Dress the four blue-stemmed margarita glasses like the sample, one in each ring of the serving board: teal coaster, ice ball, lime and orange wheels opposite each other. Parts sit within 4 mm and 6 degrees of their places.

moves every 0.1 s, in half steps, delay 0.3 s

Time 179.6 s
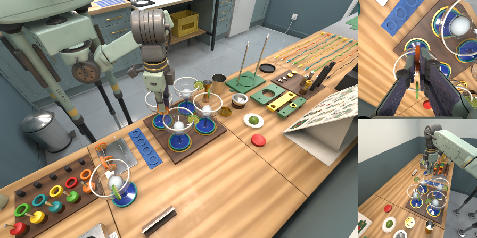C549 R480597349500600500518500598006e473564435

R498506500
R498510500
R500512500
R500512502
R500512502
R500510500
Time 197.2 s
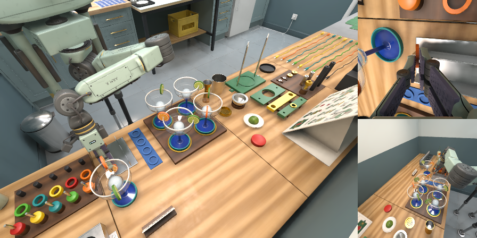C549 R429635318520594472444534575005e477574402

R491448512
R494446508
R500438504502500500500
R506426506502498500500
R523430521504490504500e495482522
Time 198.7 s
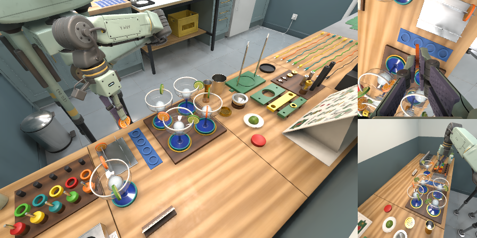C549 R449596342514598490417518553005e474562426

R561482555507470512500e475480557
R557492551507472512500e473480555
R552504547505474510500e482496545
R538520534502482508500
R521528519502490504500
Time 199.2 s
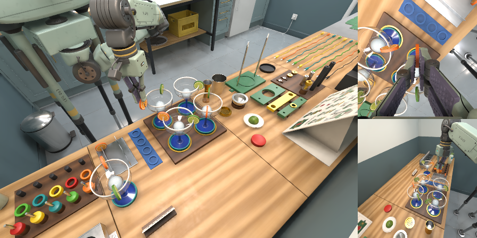C549 R464590356505600498405505529005e470561440

R508520508
R502508502500498500500
hold
hold
hold
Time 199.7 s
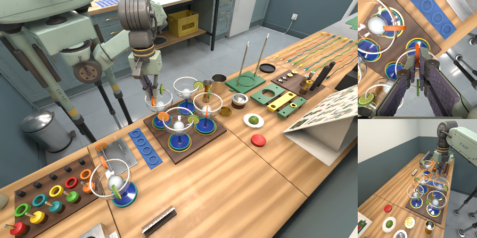C549 R471595363500600500402500518005e468563448

R498504500
R498508500
R498510500
R500510500
R500510500
R500512500
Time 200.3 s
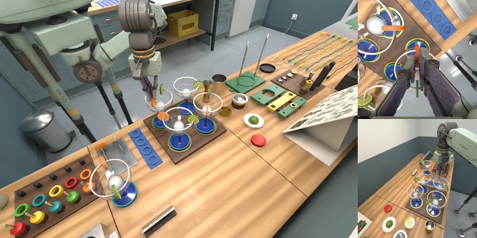C549 R471596363500600500402500518005e468564448

R500512500
R500510500
R500510500
R500510500
R500510500
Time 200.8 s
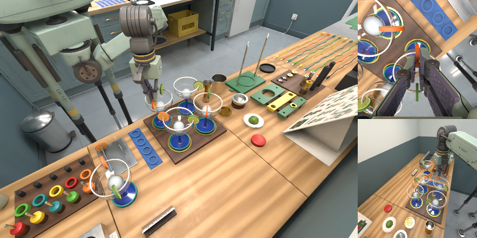C549 R471598363500600500402500518005e468565449

R500510500
R500512500
R500510500
R500506500
hold
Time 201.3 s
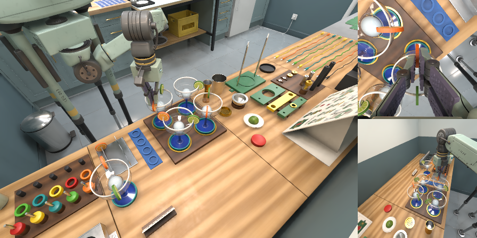C549 R471601363500600500402500518005e469566449

hold
hold
R500500500500500500515
hold
hold
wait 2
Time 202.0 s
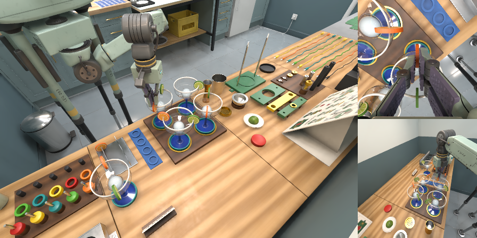C549 R471603363500600500402500518006e469567450

hold
hold
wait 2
R498480498
R492462496500502500500
R478454493500508500500
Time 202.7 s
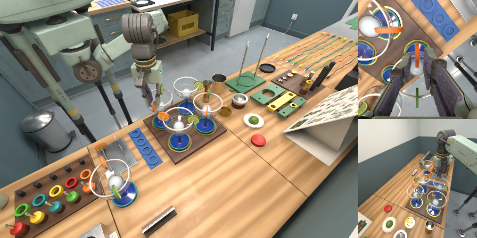C549 R471603363500600500402500518021e469567450

R463462486500514500500
R445480477500522500500
R426502470500528500500
R416524468500530500500
R414538466500532500500
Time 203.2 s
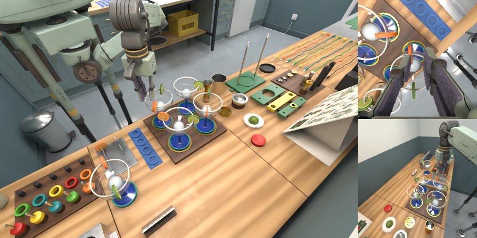C549 R465594361500600500403500525021e468563447

R414548466500534500500
R416554468500532502500
R418556468500530502500
R420556468500530502500
R422558468500530502500
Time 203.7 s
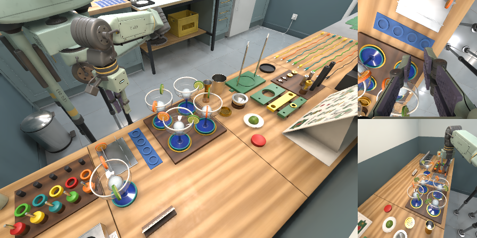C549 R445600353501600500413501549021e472562436

R422562470498530502500
R426566472498528500500
R433566473498524500500
R449560481500518502500
R471546487500512502500
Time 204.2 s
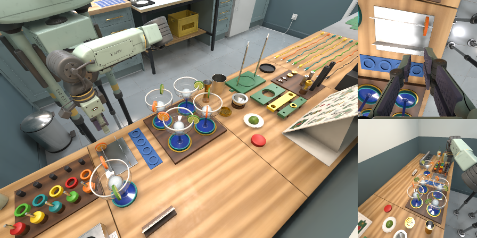C549 R424616344500600500430500571021e475565418

R490524495
R496508498
hold
hold
R500510500
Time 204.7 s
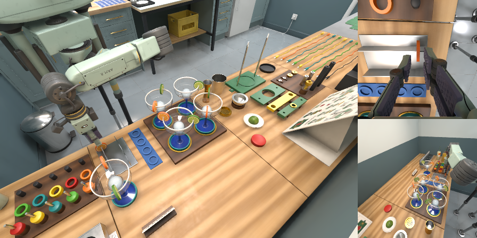C549 R413629339500600501441500581021e476568404

R498520500498500500500
R498528500
R500530500
R500528502
R500522500
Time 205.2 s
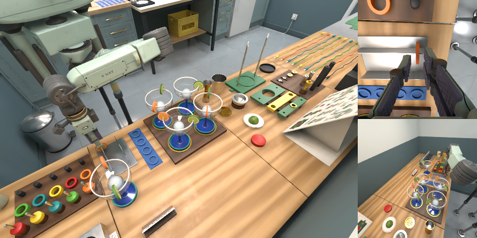C549 R413632340500600500441500581021e476569404

hold
hold
R500500500
hold
R500500500500500500486
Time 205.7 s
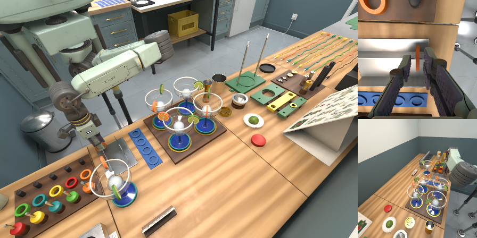C549 R413637340500600499441500581021e477571404

hold
hold
hold
hold
hold
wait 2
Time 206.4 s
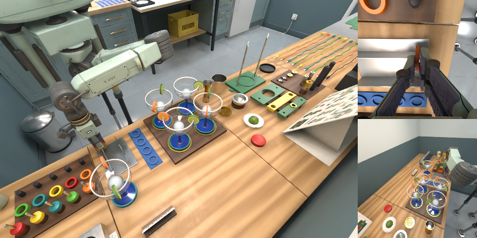C549 R413637340500600499441500581006e477571404

R500494500
R500480500
R502464500
R502444502
R506426506500502500500
R521414515500506500500
R537410528502512500500
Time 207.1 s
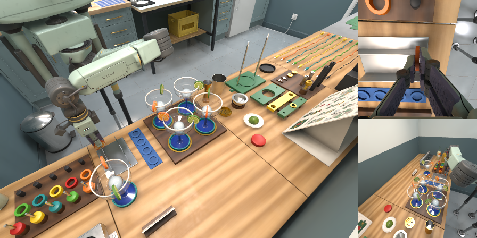C549 R413632340500600499441501581006e476570404

R556416543502518500500
R569428553502522500500
R579440558500524500500e499514594
R583448562500524500500e487502605
R583456564502526500500e474484611
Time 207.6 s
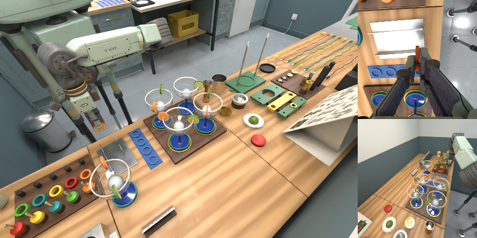C549 R420612345500600499447501585006e476565415

R587460566502526498500e462478610
R589464566502526498500e457480602
R590466568502526498500e451480597
R587468566502528500500e452482583
R590470568502528500500e454488572
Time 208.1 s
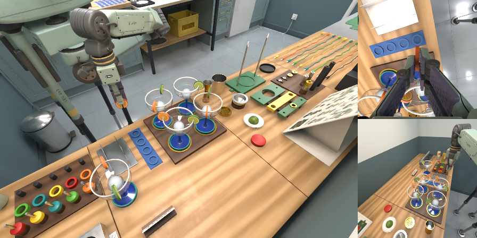C549 R443598363500600499470501595006e471565443

R590474568502528498500e457490562
R592478567500528498500e459492554
R592484569500528498500e460490546
R592496567502528498500e462488538
R579512560502524498500e471496529
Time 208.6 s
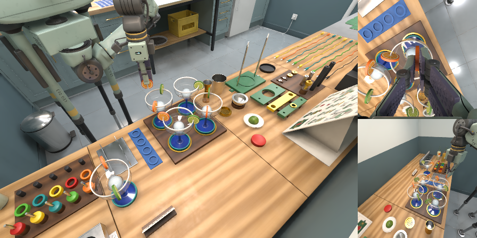C549 R466590381499600499494500600006e459562463

R569528551500520498500e487518525
R546542532500514498500e497526518
R523546515e495514512
R508530504e492502508
hold
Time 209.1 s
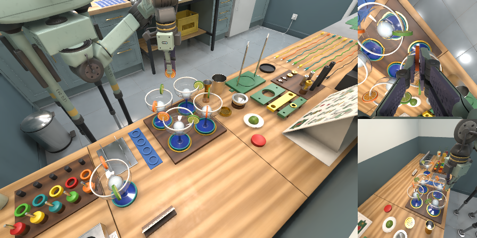C549 R487592397499600499516501599006e451562473

hold
R500500500
hold
R498504502
R498508502500502500500
R500512500
R500512500
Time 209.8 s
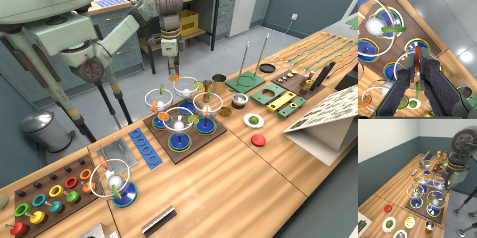C549 R488597398500600500517500598006e450564475

R500510500
R500510500
R500512500
R500512500
R500510500
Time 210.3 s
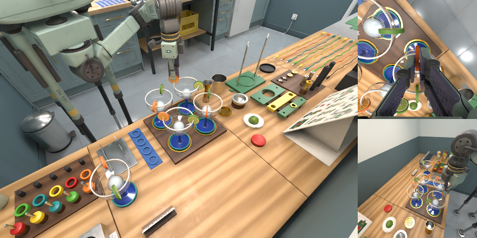C549 R488600398500600500518500598006e450566476

R500510500
R500510500
R500510500
R500510500
R500510500
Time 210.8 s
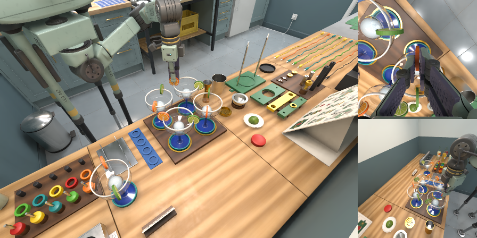C549 R488602398500600500518500598006e450567476

R500506500
R500502500
hold
hold
R500500500500500500515
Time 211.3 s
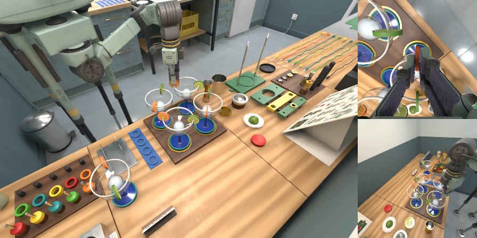C549 R488605398500600500518500598006e450568477

hold
hold
hold
hold
hold
hold
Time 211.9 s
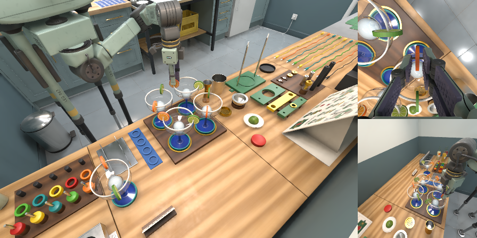C549 R488605398500600500518500598018e450568477

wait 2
R500482500500500500540
R500462500500500500540
R498444496502500500540
R495434486502500500540
R488428465500500500540
R479428441500500500535e525464449
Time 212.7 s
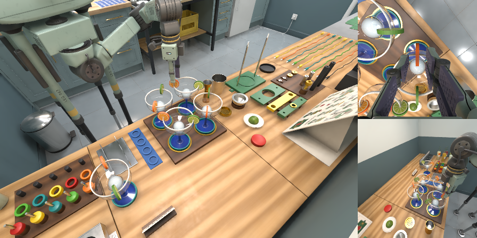C549 R488600398500600500518500598032e450567476

R472438421e539472432
R469450411e536470426
R472466425e531480436
R477474441
R488488471
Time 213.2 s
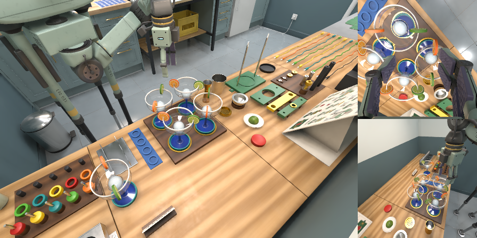C549 R484582385500600500518499598076e455558465

R497496490
hold
hold
hold
hold
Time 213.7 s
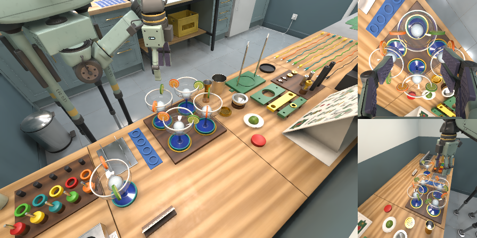C549 R480578374500600501518499598080e460554454

hold
hold
hold
hold
hold
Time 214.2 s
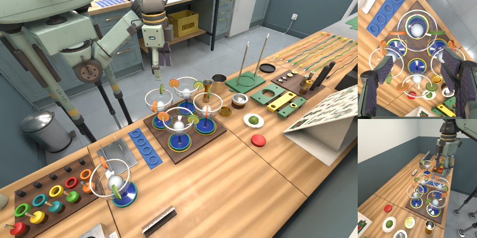C549 R480578374500600500518500598080e460554454

hold
hold
hold
hold
hold
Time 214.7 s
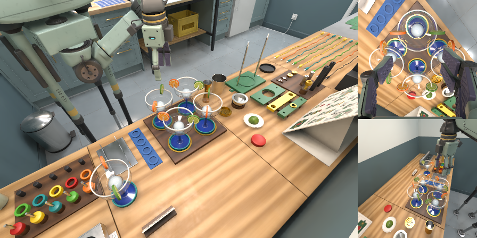C549 R480578374500600500518500598080e460554454

done
